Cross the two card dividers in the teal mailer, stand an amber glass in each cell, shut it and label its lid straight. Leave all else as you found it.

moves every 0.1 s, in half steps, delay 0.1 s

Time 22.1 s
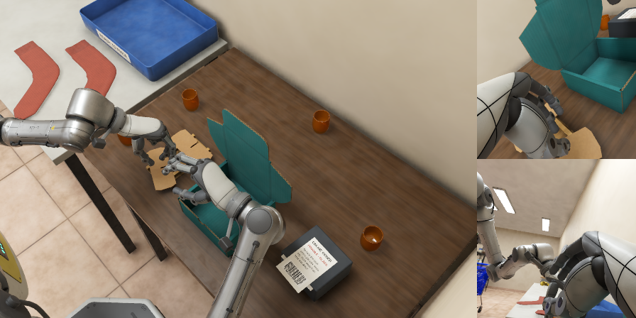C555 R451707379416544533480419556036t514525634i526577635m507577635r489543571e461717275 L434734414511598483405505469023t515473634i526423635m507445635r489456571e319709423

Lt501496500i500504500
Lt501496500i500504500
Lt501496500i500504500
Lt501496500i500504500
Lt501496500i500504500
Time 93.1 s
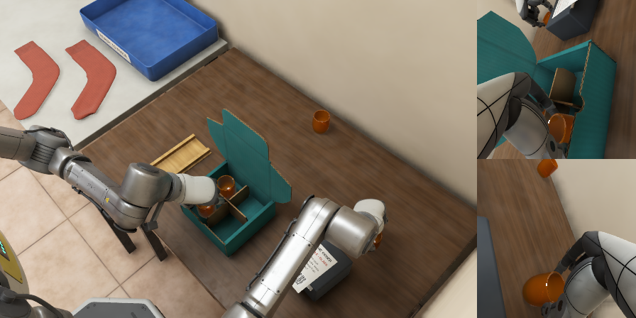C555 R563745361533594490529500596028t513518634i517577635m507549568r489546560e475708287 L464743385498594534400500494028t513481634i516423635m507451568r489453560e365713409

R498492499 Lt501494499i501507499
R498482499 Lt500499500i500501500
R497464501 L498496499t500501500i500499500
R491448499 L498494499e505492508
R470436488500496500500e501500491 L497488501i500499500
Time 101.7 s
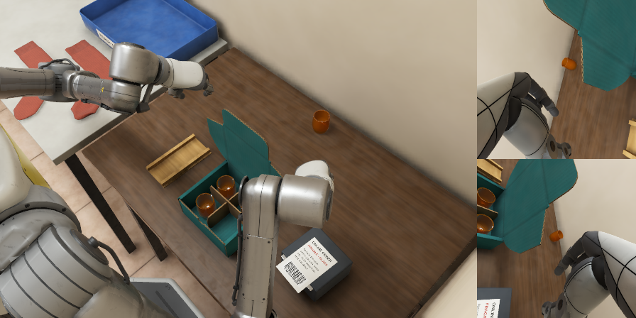C555 R530704362534594502494500600028t513520634i516581635m507547580r489544571e486713282 L459704441494591542401500486029t514480634i516419636m507453580r489457571e371699454

hold
hold
hold
hold
hold
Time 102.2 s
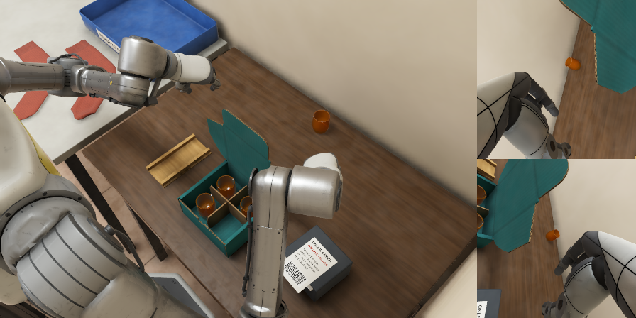C555 R534703366534594502494500600028t513520634i516581635m507547580r489544571e490713285 L463703445494591542401501486029t514480634i516419636m507453580r489457571e375700457

hold
hold
hold
hold
hold
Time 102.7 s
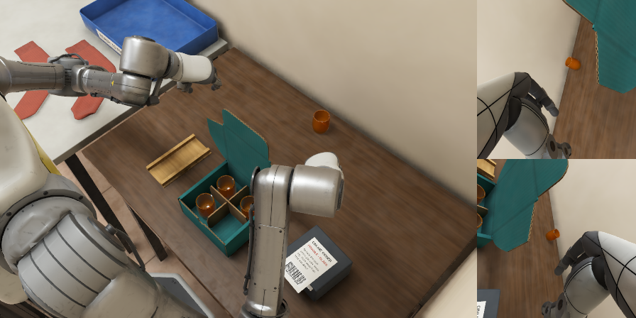C555 R535704366534594502494500600028t513520634i516581635m507547580r489544571e490713285 L464704445494591542401500486029t514480634i516419636m507453580r489457571e375699457

L542514504498512499500t500502500i500498500
L585530507497522501500t499505500i500494500
L601536507497526501500t499509500i500491500
L601536507496526500500t498510500i500490500
L599534506497526498500t498511500i500489500
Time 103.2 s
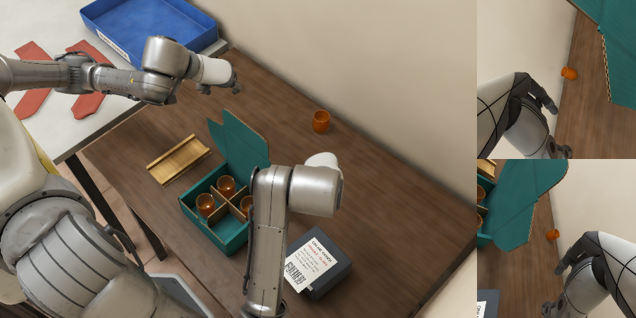C555 R535704366534594502494500600028t513520634i516581635m507547580r489544571e490713285 L479709446498591541400499499037t513485634i516413636m507453580r489457571e381697458

L598532508497528498500t498510500i500490500
L598532508497528498500
L598534508497526498500
L601534507497526498500
L601534507495528497500
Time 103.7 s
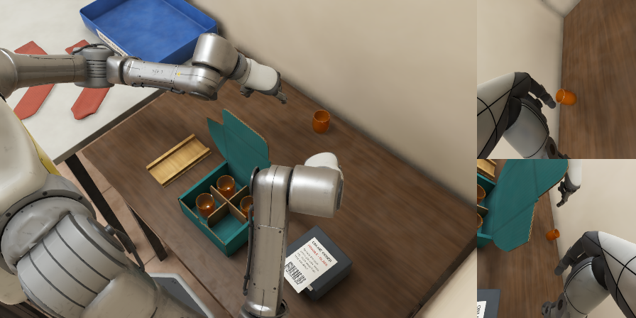C555 R534704366534594502494500600028t513520634i516581635m507547580r489544571e490713285 L504718448506592538402498521056t511498634i516400636m507453580r489457571e397692457

L598532508495528497500
L597532510497526498500
L600532509497526498500
L594530508497526498500
L556516504
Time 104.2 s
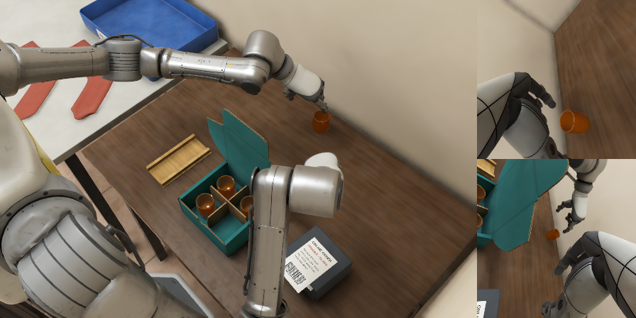C555 R535704366534594502494500600028t513520634i516581635m507547580r489544571e490713285 L535730451515594531412499547057t511499634i516399636m507453580r489457571e419681451

hold
L497496501499502497500
hold
L497498501501500498500
L498498499
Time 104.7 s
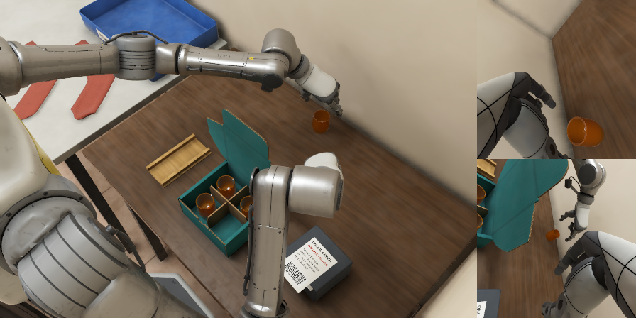C555 R534704366534594502494500600028t513520634i516581635m507547580r489544571e490713285 L543732451518594529415500553057t511499634i516399636m507453580r489457571e426676447

hold
hold
hold
hold
L494496499
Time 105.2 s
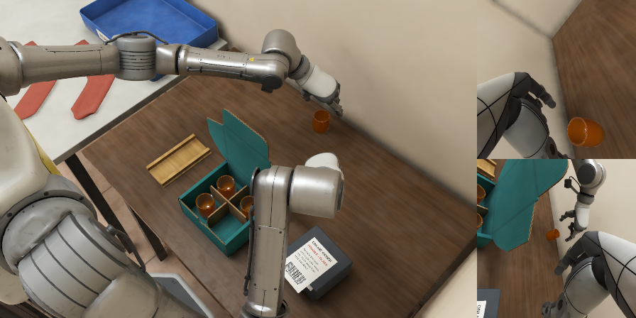C555 R535704366534594502494500600028t513520634i516581635m507547580r489544571e490713285 L543732451518594529415500553057t511499634i516399636m507453580r489457571e426676447

hold
hold
hold
L497518501t500497500i500503500
L498538499t501494500i500506500
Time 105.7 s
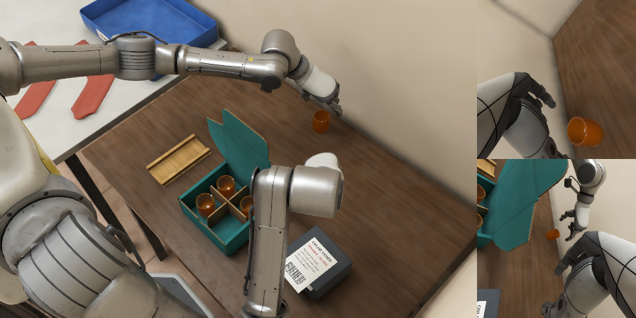C555 R535704366534594502494500600028t513520634i516581635m507547580r489544571e490713285 L543732451518594529415500553057t511499634i516399636m507453580r489457571e426676447

L498542499t502491500i500509500
L497536501t502490500i500510500
L496528500t502489500i500510500
L496520500t502490500i500510500
L496512500t502491500i500510500
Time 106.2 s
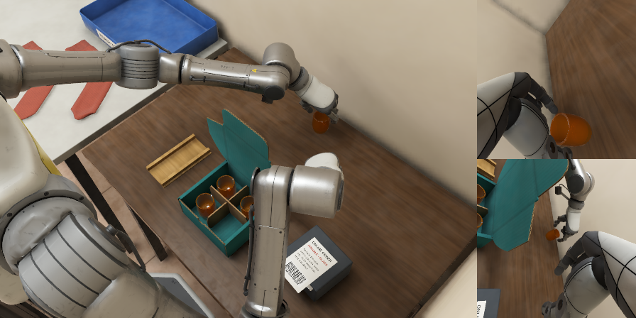C555 R535704366534594502494500600028t513520634i516581635m507547580r489544571e490713285 L543743451518594529415500553035t513484634i516414636m507453580r489457571e428679443

L497506498t501492500i500505500
Lt500498500
Lt499500500i501506499
Lt499495499i501511498m500500497r500500497
Lt500491498i501513497
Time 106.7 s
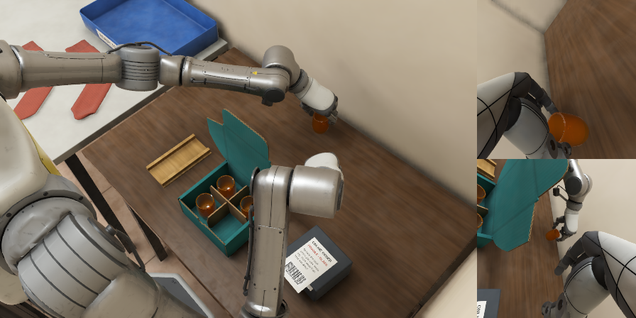C555 R535704366534594502494500600028t513520634i516581635m507547580r489544571e490713285 L543744451518594529415500553028t513480634i516420635m507453580r489457571e428680442

Lt500489498i501511498m500500497r500500497
Lt501486498i502513498m500500497r500500497
Lt501486498m500500497r500500497
L496492500t501487498i501513498m500500497r500500497
L496484500t501487498m500500497r500499497
L497468501t501487498m500500497r500499497
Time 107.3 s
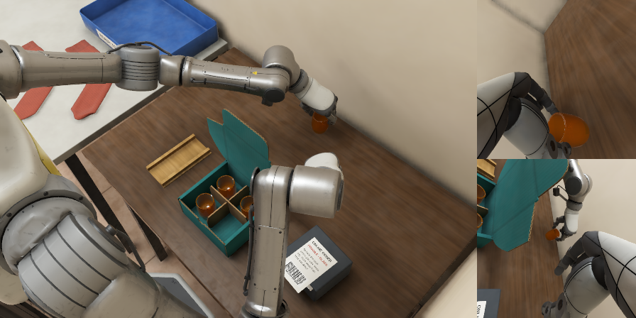C555 R535704366534594502494500600028t513520634i516581635m507547580r489544571e490713285 L543744451518594529415500553027t514480634i517422635m507452574r490456565e428680442

L494450499t501487498m500500497r500499497
L470438496500494500500t501487498m500500497
L440434494500488500500t501487498m500499497r500499498
L418442492498482499500t501487498r499498499
L407452491498480499500t501487498
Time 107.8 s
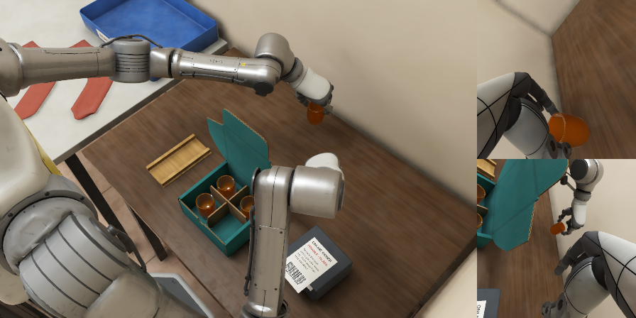C555 R535704366534594502494500600028t513520634i516581635m507547580r489544571e490713285 L537731450517594530413500549027t514480634i516422636m507452569r489455561e420681450

L406458490499480502500t501487498
L408462489501480503500t501487498
L406468490499480502500t501487498
L401472489499478502500t501487498
L399478490499478502500t501487498e436520513
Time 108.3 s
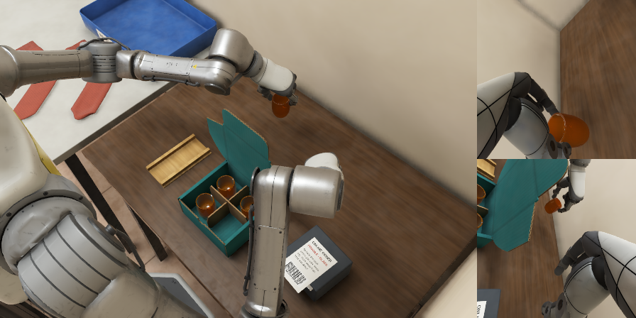C555 R535704366534594502494500600028t513520634i516581635m507547580r489544571e490713285 L512720448512594532405501532027t514480634i516422636m507451568r488453560e399689458

L399486490501478503500t501487498
L399496490501478503500t501487498
L400502488499478502500t501487498
L400508488499480502500t501487498
L397512489501480503500t501487498
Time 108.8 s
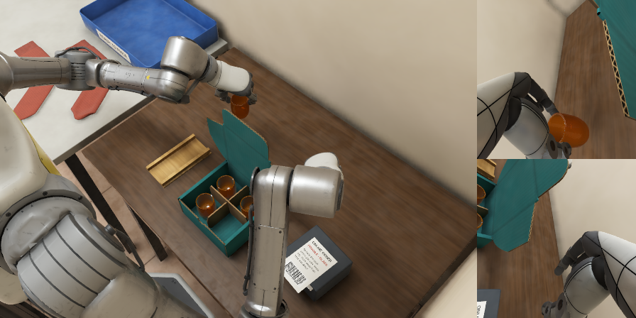C555 R534704366534594502494500600028t513520634i516581635m507547580r489544571e490713285 L484717445505594534401501512027t514480634i516422636m507451568r488453560e379697459

L397512489501478503500t501487498
L406512490501480503500t501487498
L440508491501488503500t501487498
Lt501487498
L498502499t501487498
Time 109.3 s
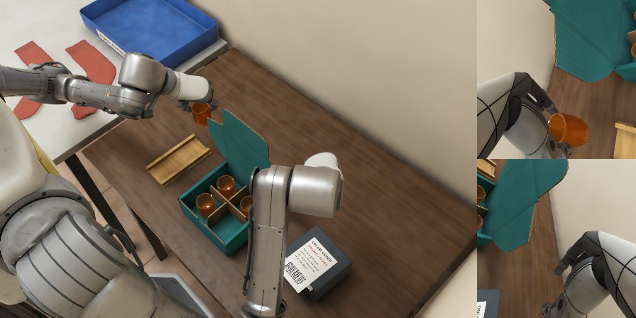C555 R534703366534594502494500600028t513520634i516581635m507547580r489544571e490713285 L460719443499594534400501495027t514480634i516422636m507451568r488453560e360703455

Lt501487498
Lt501487498
Lt501487498
Lt501487498
L499500497t501487498
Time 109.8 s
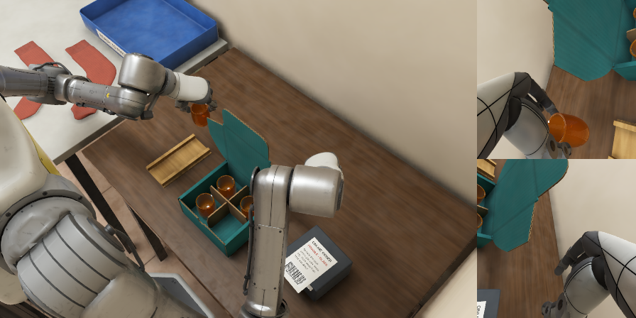C555 R534704366534594502494500600028t513520634i516581635m507547580r489544571e490713285 L460720443498594534400500495027t514480634i516422636m507451568r488453560e361703455

Lt501487498
Lt501487498
Lt501487498
Lt501487498
Lt501487498 B496499500
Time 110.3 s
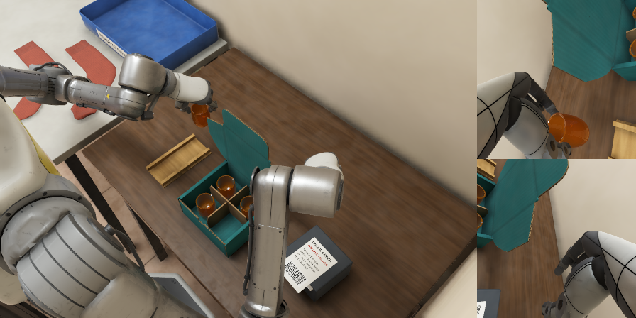C555 R534704366534594502494500600028t513520634i516581635m507547580r489544571e490713285 L461720442498594534400500495027t514480634i516422636m507451568r488453560e361703455

Lt501487498 B485498501
Lt501487498 B470496502
Lt501487498 B456495502
Lt501487498 B448493503
Lt501487498 B447493503
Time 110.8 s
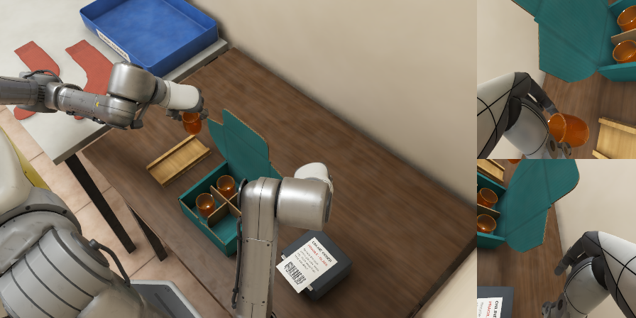C555 R527704358534594502494500600028t513520634i516581635m507547580r489544571e482713276 L453721434498594534400499494027t514480634i516422636m507451568r488453560e352703446

Lt500487498 B451494503
Lt500487498 B461495502
Lt500487498 B475496502
Lt500487498
Lt500487498
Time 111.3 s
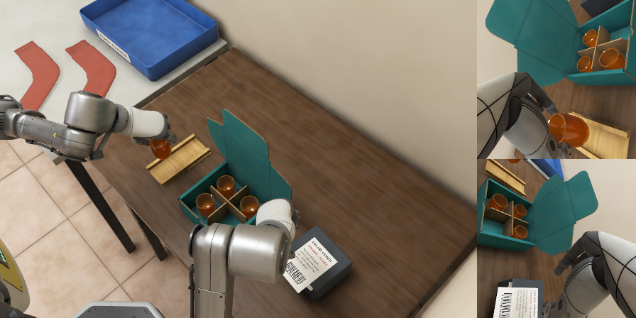C555 R511703340534594503493500600028t513520634i516581635m507547580r489544571e468713259 L436720416498594534400500493027t514480634i516422636m507451568r488453560e336703427

Lt500487498
Lt500487498
Lt500487498
L493494493t500487498
Lt500487498
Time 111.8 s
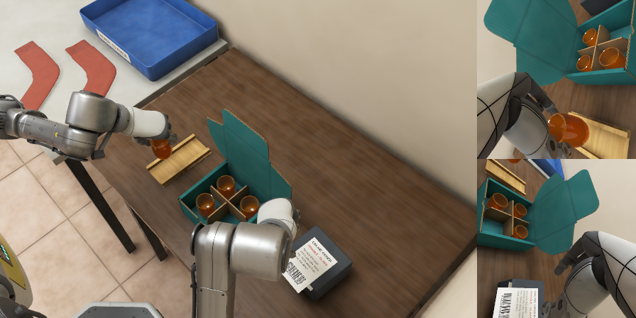C555 R511704341534594502493500600028t513520634i516581635m507547580r489544571e468713259 L436720416497594534400500493027t514480634i516422636m507451568r488453560e336703427

Lt500487498
Lt500487498
Lt500487498
L504496490t500487498
L533488459t500487498
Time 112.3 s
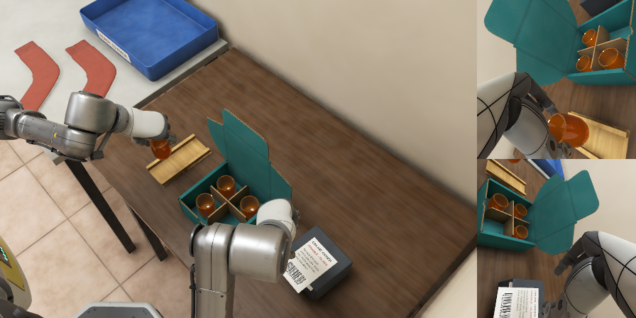C555 R511704341534594502493500600028t513520634i516581635m507547580r489544571e468713259 L436720416497594534400500493027t514480634i516422636m507451568r488453560e336703427

L561484430t500487498
L575482417t500487498
L576484416t500487498
L574490416t500487498
L572500415t500487498e593500454
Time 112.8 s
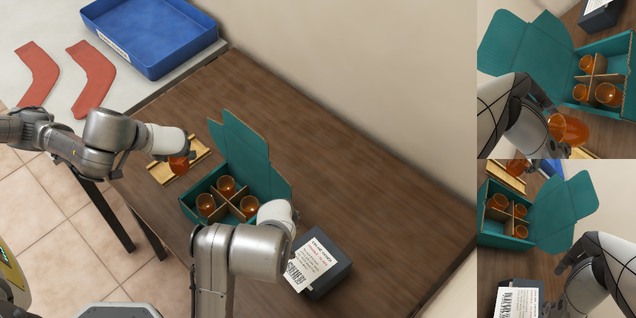C555 R511704341534594502493500600028t513520634i516581635m507547580r489544571e468713259 L452717399497594534400499493027t514480634i516422636m507451568r488453560e359707419

L571508417499502497500t500487498
L572516420t500487498
L572520420t500487498
L563518426t500487498
L535510456t500487498
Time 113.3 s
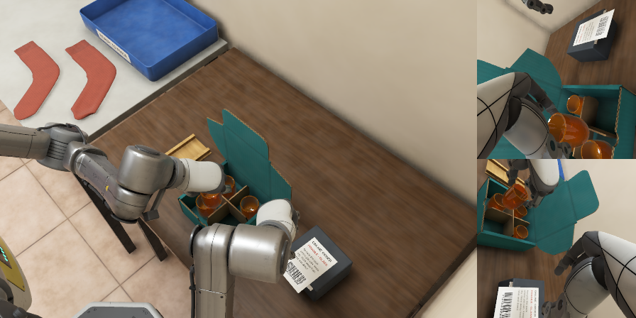C555 R511704341534594502493500600028t513520634i516581635m507547580r489544571e468713259 L473720377497594534400500494027t514480634i516422636m507451568r488453560e382707404

Lt500487498
Lt500487498
L495498504t500487498
Lt500487498
Lt500487498
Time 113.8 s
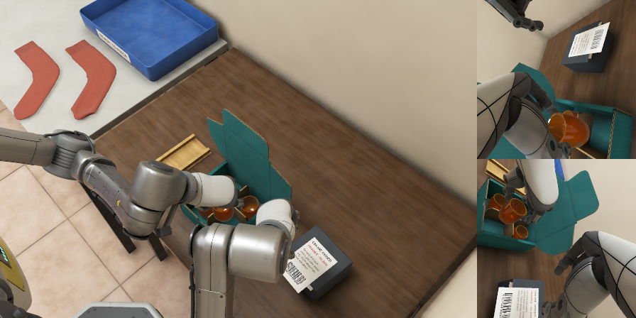C555 R511704341534594502493500600028t513520634i516581635m507547580r489544571e468713259 L477722371498594534400500494027t514480634i516422636m507451568r488453560e386706399

L499498502t500487498
L499498502t500487498
Lt500487498
Lt500487498
Lt500487498
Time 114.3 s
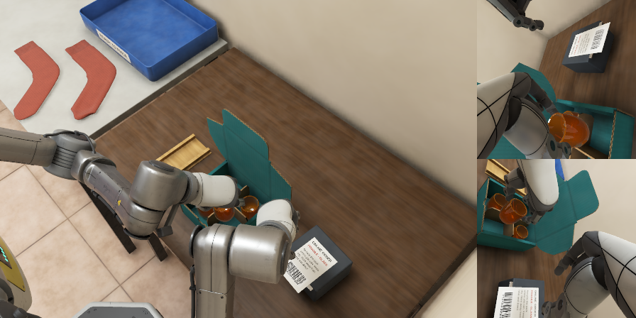C555 R511704341534594502493500600028t513520634i516581635m507547580r489544571e468713259 L478722371498594534400500494027t514480634i516422636m507451568r488453560e387706399

Lt500487498
L496510500t500487498
L493528500t500487498
L493546500500502500500t500487498e483508504
L496558500t500487498e482510503
L497562501500500500500t500487498e481512497
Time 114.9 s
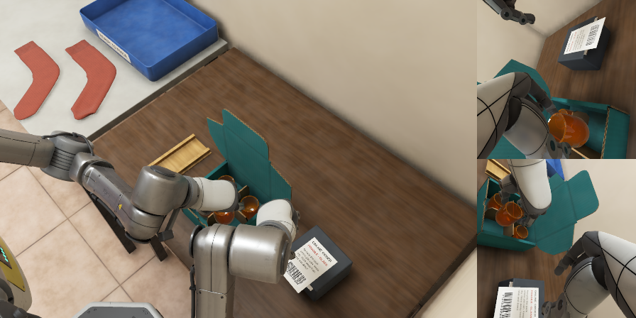C555 R511704341534594502493500600028t513520634i516581635m507547580r489544571e468713259 L477728371498594534400500495027t514480634i516422636m507451568r488453560e384708400

L496560500t500487498e482512496
L496550500t500487498
L497534501t500487498
L497518501t500487498
Lt500487498
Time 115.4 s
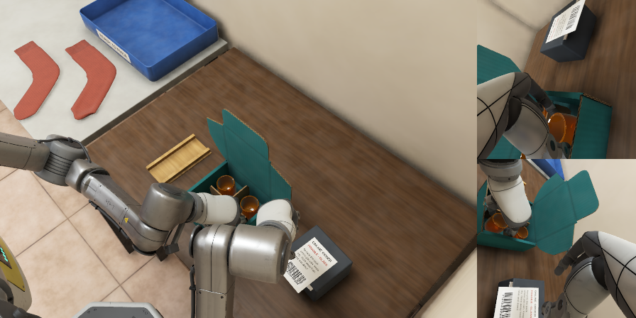C555 R511704341534594502493500600028t513520634i516581635m507547580r489544571e468713259 L477743371498594534400500494027t514480634i516422636m507451568r488453560e380711399

Lt500487498
Lt500487498
Lt500487498i502512498
R499496506501490498500 Lt500494499i501506499
R499494516504476498500 Lt500501500i499500500
R503492521505468496500 L498496499i500499500
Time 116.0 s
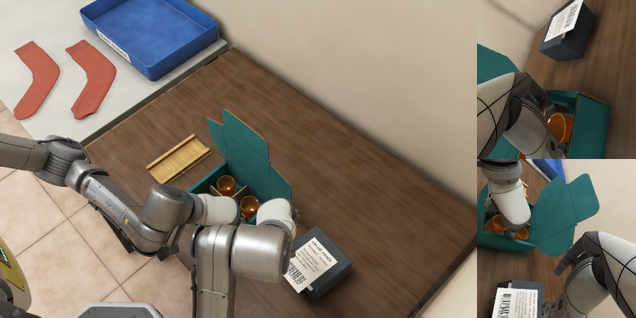C555 R511704342534594504490500599028t513520634i516581635m507547580r489544571e469713259 L477743371498594534400500494027t514480634i516422636m507451568r488453560e379711399

R504492524506466494500
R503494525506466494500 L497492501t500501500i500499500
R501494524506464494500 L497482501
R502492523505464496500e522484509 L497468501
R504492524505466496500 L497452501i500498500m500501502r500501502
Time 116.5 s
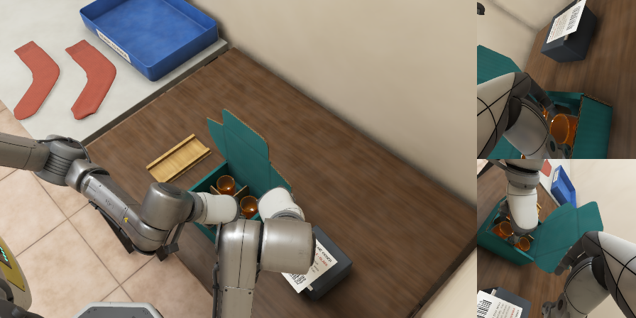C555 R513702349535591521455496589028t513520634i516581635m507547580r489544571e475708258 L477741371498594534400500495030t513482634i516420636m507451568r488453560e380711399

R504492524505466496500 L496434507500504500500t500499500m500501506r500501505
R504492524506466494500 L491416514501510498500t500498500m500500506r500501506
R504492524506466494500 L484420530504518498500m500500507r500501506
R504492524505466496500 L477438544504528498500m500500506r501501505e481472571
R503492525505464496500 L471452553504534498500m500501505r501502504e465468582
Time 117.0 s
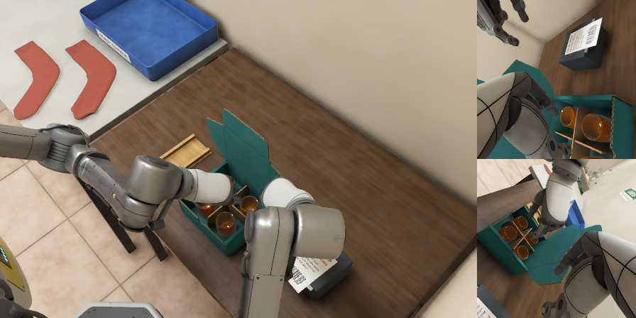C555 R515700356529589536429495570028t513520634i516581635m507547580r489544571e481703261 L475722376503593536400502505029t513481634i516418636m507452576r489455568e381706405

R503492525505464496500 L472458556505534496500e457468579
R504492524505466496500 L472460556505534496500
R504494524505466496500 L473460554502534497500
R504494524506466494500 L473460554502536497500
R506492525506466494500 L473460554503536495500
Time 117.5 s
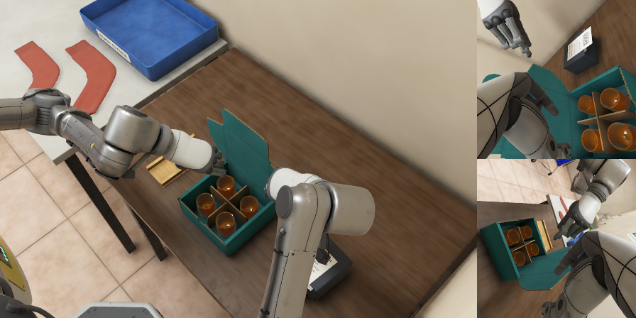C555 R516699364518586548409496542028t513520634i516581635m507547580r489544571e489697268 L469711391519592536407504538029t513480634i516418636m507453580r490457571e370697426

R506492525503466495500 L476464553503534495500
R506492525503466495500 L477468552505534496500
R503494518505474496500e521472527 L480470551505534496500
L484472549502534497500
L487476544502534497500
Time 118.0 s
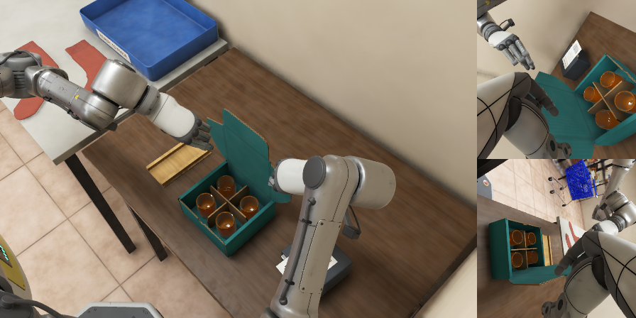C555 R517698370507583556401498515028t513520634i516581635m507547580r489544571e495690276 L464702405534589531425505566029t513480634i516418636m507453580r490457571e355682443

L488480542505536496500
L493484541505536496500
L497490538502534497500
L501494536502534497500
L503496533503534495500
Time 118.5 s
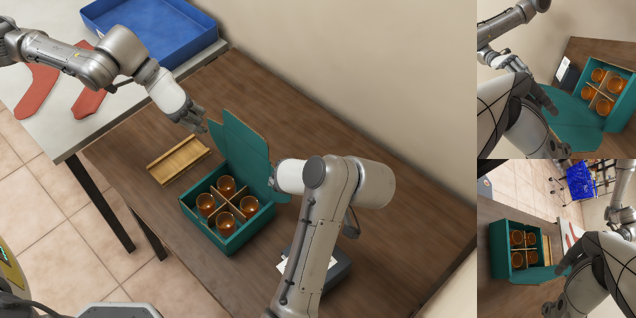C555 R517698370507583556401498515028t513520634i516581635m507547580r489544571e496689276 L463698415546586521451505587029t513480634i516418636m507453580r490457571e347664453

L504498531505534496500
L505498529504536498500
L505498529504536498500
L505498529505534496500
L503498521504526498500
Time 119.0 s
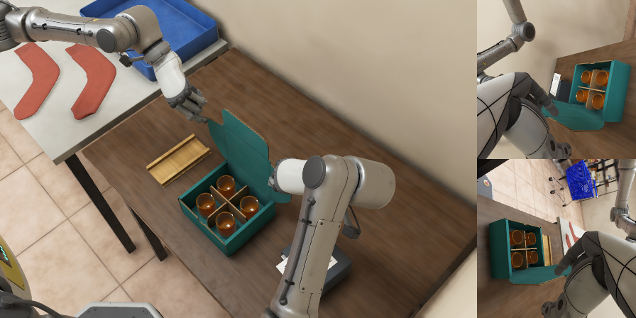C555 R517698370507583556401498515028t513520634i516581635m507547580r489544571e496690276 L465698423554584509480503598029t513480634i516418636m507453580r490457571e349655456

L500498507501512498500
hold
hold
L498498499
hold
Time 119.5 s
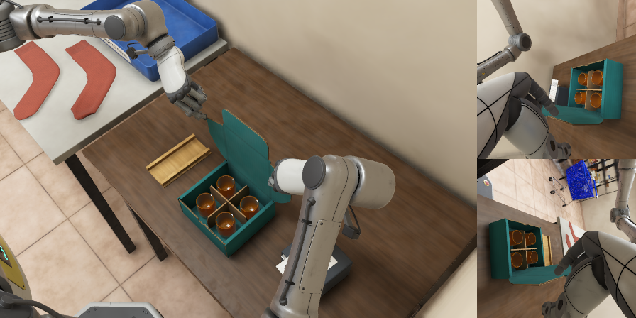C555 R517698370507583556401498515028t513520634i516581635m507547580r489544571e496690276 L466698426556583504491502600029t513480634i516418636m507453580r490457571e351655456

R497502501t500502500i500498500 L499502497t500498500i500503500
R489512507501500498500t501505500i501495500 L504512486503500499500t501495500i501506500
R480524513502500497500 L509524478504500498500i501506500
R480526516t501504500i500495500 L511526479t501496500i500506500
R482524514t500503500i499496500 L512522481t501496500i500506500
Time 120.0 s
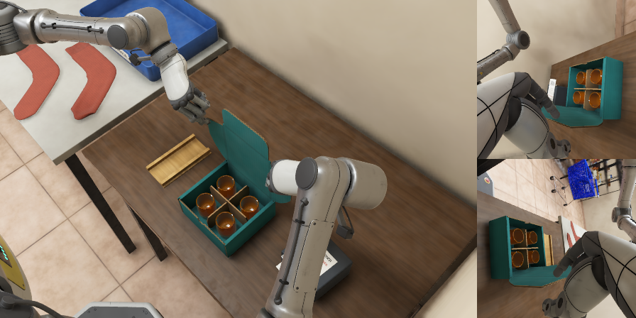C555 R515702372508582557401499515022t514524634i517577635m507547580r489544571e494691276 L468702423557582505491500600022t514476634i517424636m507453580r490457571e353657455

R485520512t500503500i499496500 L511520486i500506500
R486516510t501504500i500495500 L509518486t501496500i500506500
R487514509i500495500 L507514488t501496500i500506500
R489512507t500504500i500495500 L506512490i500506500
R491508506t500504500i500495500 L504508490t501496500i501507500
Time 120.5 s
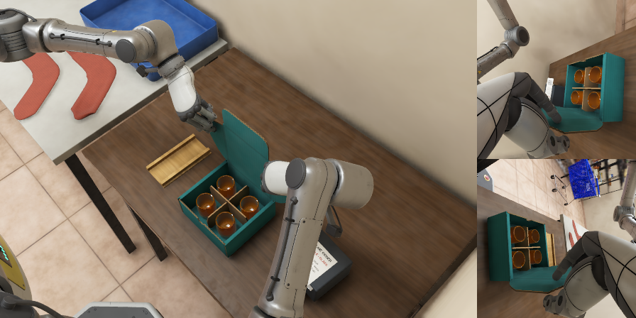C555 R512707376508582557401499515014t515529634i516570636m507547580r489544571e492695278 L471707420557582505491500600011t515470634i517433636m507453580r490457571e356661453

R493504503t501504500i501495500 L501504494t501496500i501507499
Rt501504500i501495500 L499502497t501496500i501507499
Rt500501500i500495500 Lt500497499
R497498501t500498500i500495500 Lt501491497i502510496m500500498r500499498
Ri501494500 Lt501484495i502516493m500500496r500500497
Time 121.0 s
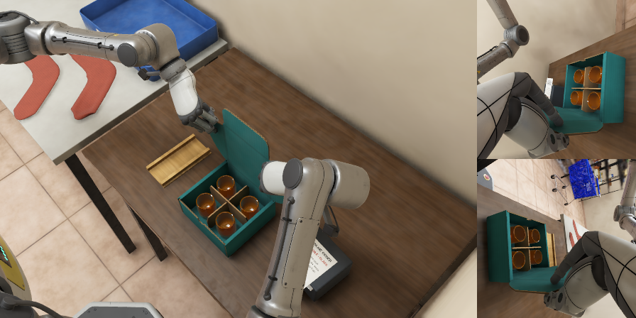C555 R511708377508582557401499515006t516533634i517564636m507547580r489544571e491695278 L471708418557582505491500600006t516468634i517439636m507453580r490457571e357662452

Ri501494500 Lt501485495i502516493r500500497
Rt500502500 Lt501487496m500500497r500500497
Rt501507499i501495498m500500499r500500499 Lt500488497m500500497r500500497
Rt501510498i501494497m500500496r500500497 Lt500489497m500500497r500500497
Rt501509498 Lt500489496m500500497r500499497
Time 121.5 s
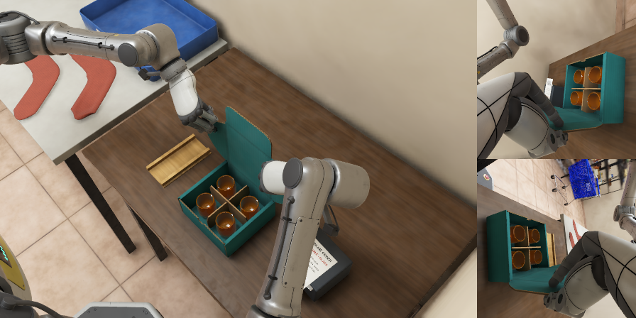C555 R511708377508582557401499515005t515531634i518557636m507547580r489544571e491695278 L471708418557582505491500600000t516463633i518442635m507453575r490456566e357662452

Rt501509498i501493497m500500497r500500497 Lt500489496m500500497r500499497
Rt500507499m500500497r500500497 Lt500489496m500500497r500499497
Rt500506499m500500497r500500497 Lt500489497m500500497
Rt500508498i501490497m500500497r500500497 Lt500489497m500499497r499499498
Rt500510497i501489496m500500497r500501497 Lt500489497i503515494
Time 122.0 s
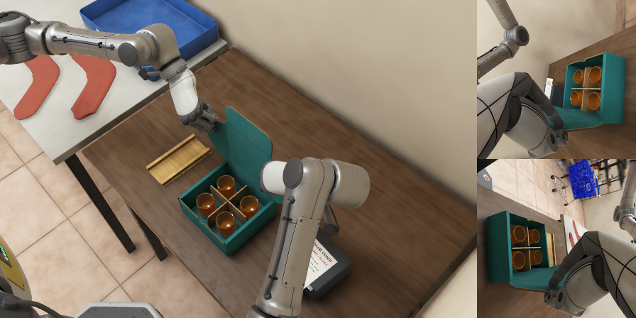C555 R511708377508582557401499515001t516535634i518556635m507548574r489544566e491695278 L471708419557582505491500600000t517463632i518442635m507453570r489455561e357662452

R498498499t500512496i502487495m500500497r500501497 Lt500488496r500498499
Rt501513496i503486494m500500497r500501497 Lt500488496
Rt501515495i503484493m500500497 Lt500487496
Rt500514496m500501498r500501498 Lt500487496i501513495
Rt500512497i501487495m500501498 Lt500487496
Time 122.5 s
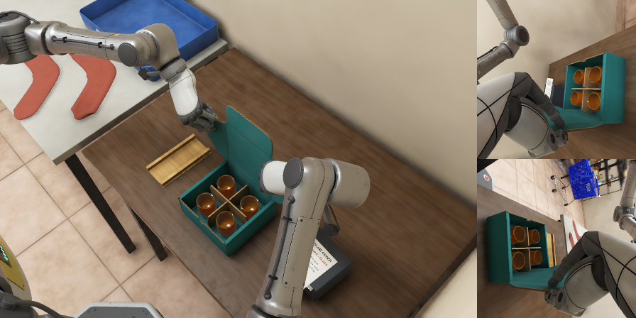C555 R511708377508582557401499515000t516537633i519555635m507548569r489545561e491695279 L471708419557582505491500600000t517462633i519444634m507452568r489453560e357662452

Rt500514496i502485494r500501499 Lt500487496
Rt500514495i503485493 Lt500487496
R486498491498508499500t500514495 L493498489500492500500t500487496
R472498485498518499500t500514495 L485498474500482500500t500487496
R462498485501526498500t500513496i501487495 L484498462501474498500t500487496
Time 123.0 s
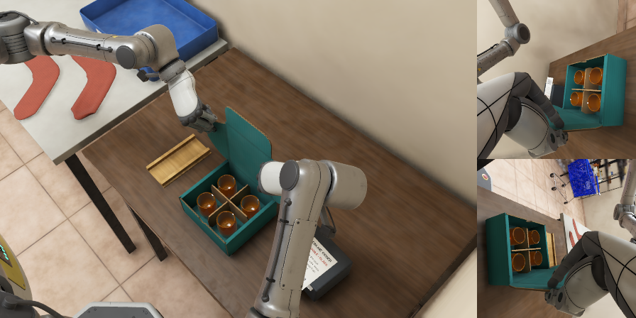C555 R509708376510583555402500519000t516537633i520553634m507549567r489546560e490696278 L471708417556583507487500599000t516463633i518444634m507452568r489453560e356662453

R455498493501530498500t500510497i500493497 L490498456501470498500t500486496
R456498503500532500500t500513496i500493497 L497498456501466498500t501485495i502510496
R460498511500534500500t501516495i501493497 L505498458501464498500t501484494i501506497e509542482
R465498518500536500500t501518495i501493497 L512498463498466499500t501483495i501505498e519552474
R468498520501536498500t501516495 L516498467498466499500t501485495e524560465
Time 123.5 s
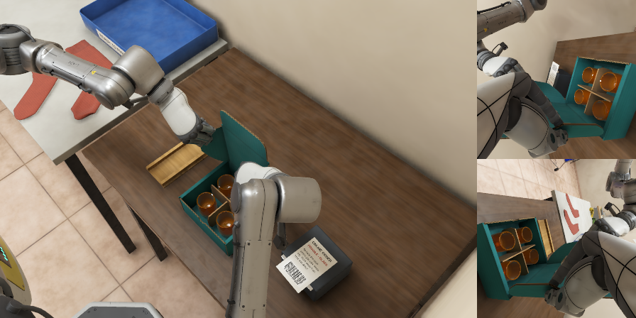C555 R500708375527583550412500547000t516537633i519551633m507549567r489546560e482705271 L469708408551582524459499591000t517462633i519448633m507452568r489453560e353669451

R473498521501536498500t501515495i502490496 L517498473501464498500t500487496i501508497
R477498521502536501500t500515495e460530529 L518498476501464498500t500488496
R481496523502534501500t500515495e462528535 L520498479501464498500t500488496i502509496
R483498523501534498500t500515495i501489495e463524536 L522498483501464498500t500488496
R493498507501516498500t501515495 L506496494501484498500t500488496
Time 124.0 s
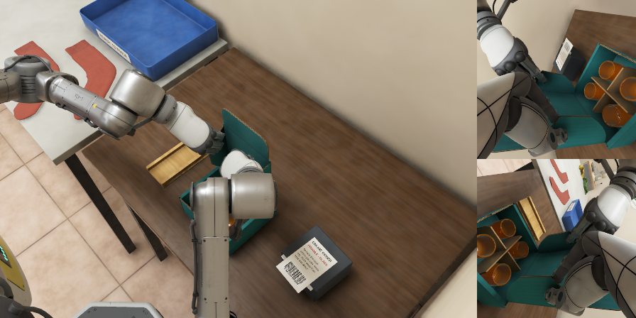C555 R496708380541583538432500573000t516537633i520552634m507549567r489546560e471713277 L474708403541583539431500572000t517461633i519447634m507452568r489453560e361684441

R502498485500490500500t500515495 L483496504501510498500t500487496
R512498474500474500500t500515495 L473498514501526498500t500488496
R516498475500468500500t500511497i501492497 L474498519500532500500t500488496
R523498479500466500500t499506498i500498499 L480498525499534502500t500486495i501512495
R525498483500466500500t499505499 L483498527499534502500t500486496i501512496
